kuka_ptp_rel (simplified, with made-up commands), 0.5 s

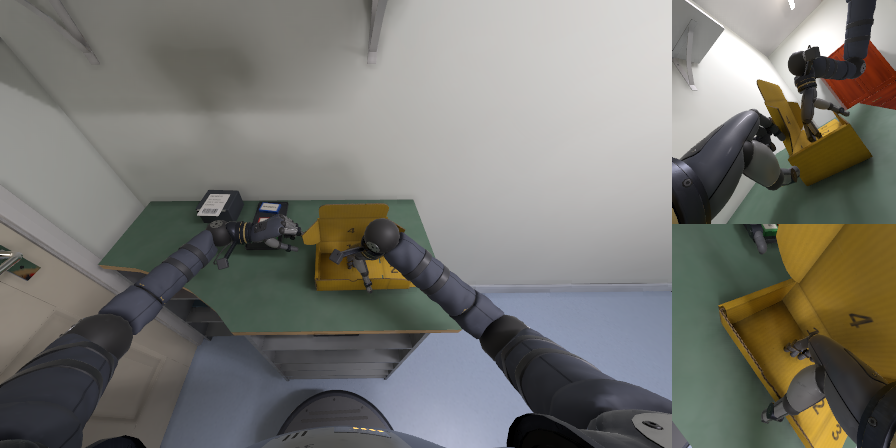R joints 32 23 -45 109 31 -96 29, 458 -85 883, -28 -12 -95, 88 35 -31, 96, tips 15 -9 124, 21 103 125, 4 102 125, -13 104 122, -28 102 103. L joints 39 35 -48 70 140 -65 -97, 536 85 946, 3 -76 -65, -3 65 -76, 30, tips 15 -16 124, 14 -77 125, 6 -43 74, -10 -40 66, -21 -39 59. Torso joints 751. Base. Head -2 47. Camera 125 -2 1462, 68 -3 -73, -4 -100 0

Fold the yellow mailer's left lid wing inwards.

R: PTP_REL {A1 0.03, A2 -0.05, A3 -0.02, A4 -0.06, A5 -0.02, A6 -0.01, A7 0.00}
L: PTP_REL {A1 -1.20, A2 -0.01, A3 -1.90, A4 4.90, A5 -0.37, A6 4.63, A7 0.72}
L: GRIP(30.5)
L: SET_index({index_x 0.3, index_y -1.1, index_z 0.8})
